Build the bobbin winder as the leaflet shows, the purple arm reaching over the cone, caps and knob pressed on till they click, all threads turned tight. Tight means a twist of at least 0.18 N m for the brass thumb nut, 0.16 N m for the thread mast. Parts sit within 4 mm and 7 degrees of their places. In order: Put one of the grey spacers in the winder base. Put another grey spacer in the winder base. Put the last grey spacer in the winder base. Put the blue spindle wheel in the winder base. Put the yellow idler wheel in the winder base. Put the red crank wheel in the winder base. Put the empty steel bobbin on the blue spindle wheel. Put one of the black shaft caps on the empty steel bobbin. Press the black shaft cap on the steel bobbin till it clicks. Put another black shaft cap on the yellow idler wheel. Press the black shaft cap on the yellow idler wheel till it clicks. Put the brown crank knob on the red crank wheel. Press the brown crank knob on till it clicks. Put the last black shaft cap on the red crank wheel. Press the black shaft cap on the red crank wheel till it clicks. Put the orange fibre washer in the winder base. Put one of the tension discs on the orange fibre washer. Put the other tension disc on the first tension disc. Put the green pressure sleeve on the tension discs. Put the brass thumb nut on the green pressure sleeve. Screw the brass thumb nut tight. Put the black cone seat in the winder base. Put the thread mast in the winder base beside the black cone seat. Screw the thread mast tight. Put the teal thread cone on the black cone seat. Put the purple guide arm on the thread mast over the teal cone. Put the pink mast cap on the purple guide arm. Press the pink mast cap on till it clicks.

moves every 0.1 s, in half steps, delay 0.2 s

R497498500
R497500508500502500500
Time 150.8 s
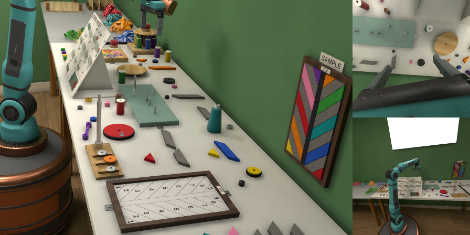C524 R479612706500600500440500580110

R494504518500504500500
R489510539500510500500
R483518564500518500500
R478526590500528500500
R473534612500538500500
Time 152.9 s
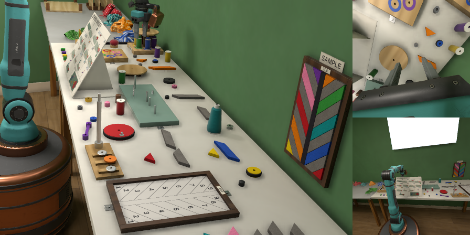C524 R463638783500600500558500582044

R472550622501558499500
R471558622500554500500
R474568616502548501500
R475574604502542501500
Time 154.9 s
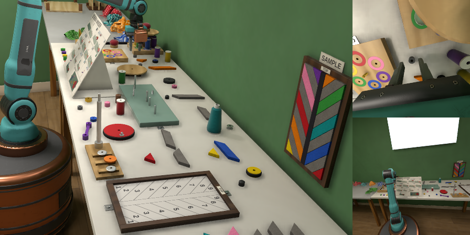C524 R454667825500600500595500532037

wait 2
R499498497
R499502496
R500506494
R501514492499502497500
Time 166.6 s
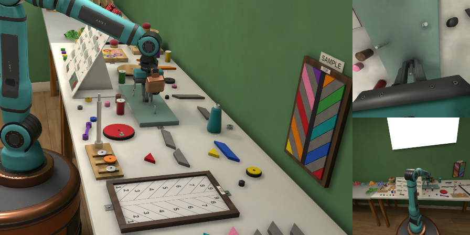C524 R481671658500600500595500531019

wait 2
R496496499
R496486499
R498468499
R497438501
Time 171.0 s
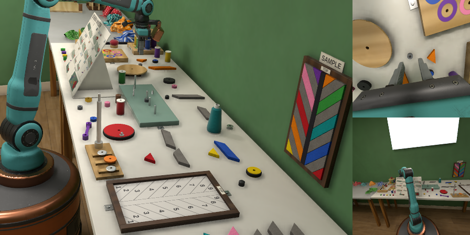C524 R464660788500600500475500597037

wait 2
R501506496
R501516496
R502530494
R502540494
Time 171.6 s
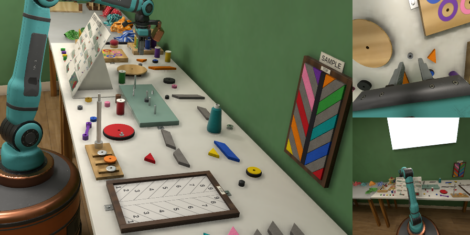C524 R464660788500600500475500597037

R502546494
R502550494
R501548496
R501544496
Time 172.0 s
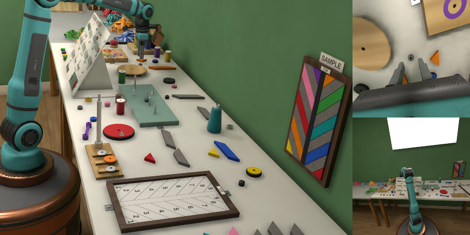C524 R464666787500600500475500597037

R501534498
R501522498
hold
R499504498
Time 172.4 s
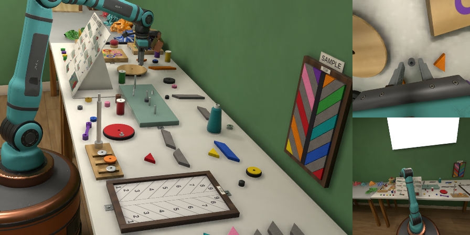C524 R465674787500600500475500597037

hold
R499498498500500500463
hold
hold
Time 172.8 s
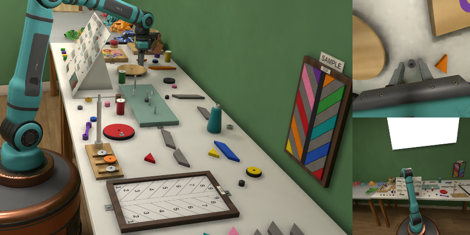C524 R465675787500600500475500597037

hold
R498498499
hold
hold
hold
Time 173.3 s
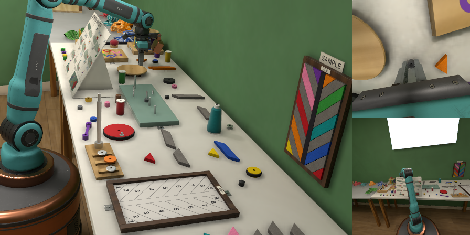C524 R465675787500600500475500597018

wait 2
R501484498
R499468496
R501436490502502501500
R502412476502506501500
R509400440500512500500
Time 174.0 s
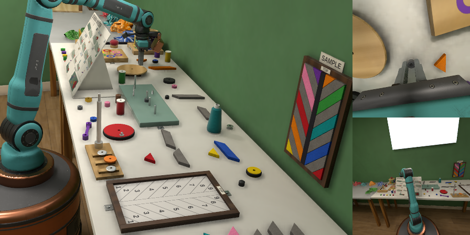C524 R465673787500600500475500597018

R514404403500518500500
R519422367500522500500
R521444347500526500500
R522466337498528500500
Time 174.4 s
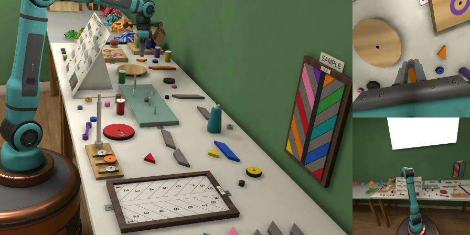C524 R466658777500600500482500598018

R522482333498530500500
R523490333498532500500
R522498335498534500500
R523500336498534500500
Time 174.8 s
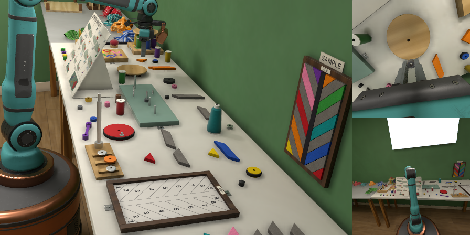C524 R470652752500600501497499600018

R523502335498534498500
R523502335498534498500
R523502335498534498500
R522502335498534500500
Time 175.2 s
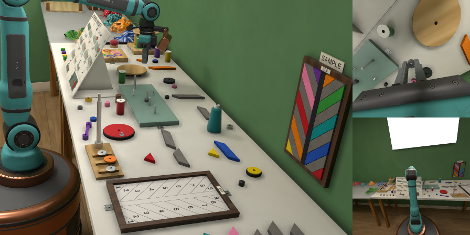C524 R474652725499600501516499599018

R522502334498534500500
R522502333498532501500
R523502333497532499500
R523504331497528499500
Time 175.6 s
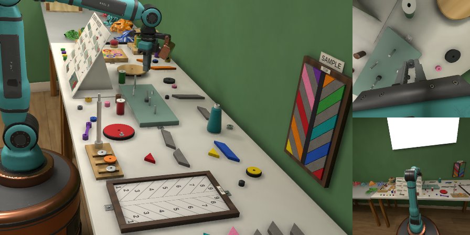C524 R478653699499600501535499594018

R523506332497526499500
R521508337497522499500
R521512350497520499500
R517516372497514499500
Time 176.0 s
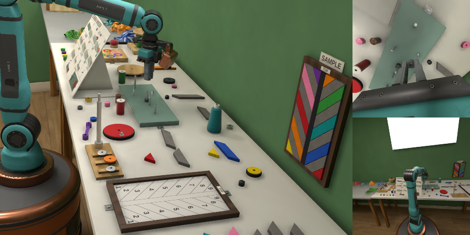C524 R481653672500600501549499587018

R514520397
R509522430
R504522456
R501516480
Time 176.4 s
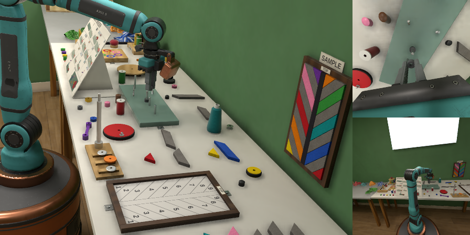C524 R484656652500600501556499583018

R499508491
hold
hold
hold
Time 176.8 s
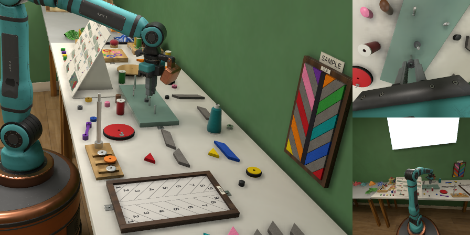C524 R485659648500600500556500583018

hold
hold
R497498502
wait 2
R495500503
R496506505
R496512505
R497516502
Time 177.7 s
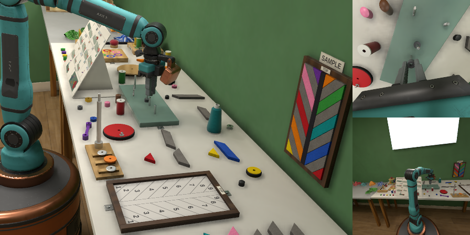C524 R485659648500600500556500583018

R497520499
R497522499
R497532499
R497548499499500503500
